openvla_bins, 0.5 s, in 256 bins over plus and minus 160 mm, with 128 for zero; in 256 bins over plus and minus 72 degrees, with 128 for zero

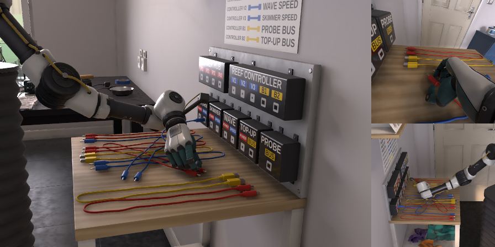R 35 124 974, 44 90 -1, -17 7 -98, 14, tips 17 26 106, 17 68 108, 6 44 74, -10 40 66, -22 39 60. Base. Camera 373, 1 -97 -26

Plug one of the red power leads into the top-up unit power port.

133 129 136 140 123 125 38 128 128 128 128 128 128 128 128 128 128 128 128 128 128 128 128 128 128
